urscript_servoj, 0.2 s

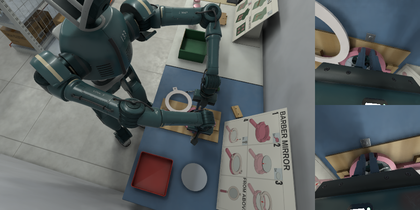R joints 86 -16 -119 34 -64 70 110, 540 88 30, -4 7 -100, -90 -45 0, 12. L joints 93 46 -116 98 -89 57 -13, 476 211 31, 6 -14 -99, 89 45 -1, 13. Torso joints 402. Base. Camera 565 -246 856, -30 34 -89, 75 66 1
servoj([1.4985, -0.2776, -2.0779, 0.6015, -1.1130, 1.2167, 1.9154]) # right
rq_move(227) # right
servoj([1.6235, 0.8109, -2.0310, 1.7093, -1.5454, 1.0002, -0.2336]) # left
rq_move(225) # left
set_torso([0.402])
set_base([0.000, 0.000, 0.0000])

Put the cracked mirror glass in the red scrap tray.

servoj([1.5174, -0.2708, -2.0655, 0.6386, -1.1014, 1.2131, 1.9313]) # right
servoj([1.6314, 0.8059, -2.0188, 1.7149, -1.5375, 0.9972, -0.2310]) # left
